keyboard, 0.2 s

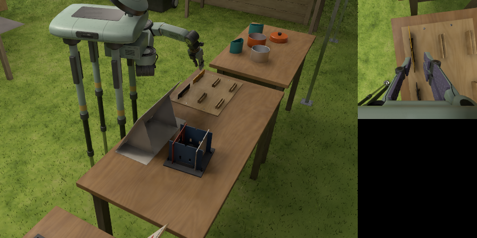R 166 1051 1984, 25 91 33, 80 -1 -59, 30. Base. Camera 1183, 2 60 80, 100 -3 0

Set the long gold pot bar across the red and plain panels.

> a1 f31 w25 q6
